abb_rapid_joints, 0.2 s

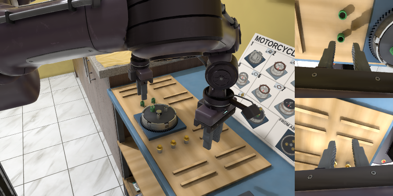R joints 110 42 -128 94 -64 13 -149, 513 -257 121, 0 0 -100, -94 -34 0, 29. L joints 98 26 -119 98 -64 4 -20, 467 114 69, 0 0 -100, 0 -100 0, 30. Torso joints 770. Base. Camera 178 -635 580, 32 77 -55, 91 -40 -4
T_ROB_R: MoveAbsJ [110.2,42.1,-128.2,94.4,-64.2,12.8,-149.5], vmax, fine, tool0;
T_ROB_R: g_MoveTo 28.9;
T_ROB_L: MoveAbsJ [97.7,26.5,-118.8,97.5,-64.1,3.5,-20.2], vmax, fine, tool0;
T_ROB_L: g_MoveTo 29.9;
Set_torso [770.1];
Set_base [0.0,0.0,0.0];

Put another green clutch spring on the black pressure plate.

T_ROB_L: MoveAbsJ [96.2,27.0,-119.8,96.7,-62.6,2.3,-21.8], vmax, fine, tool0;
Set_base [-0.1,0.0,0.0];
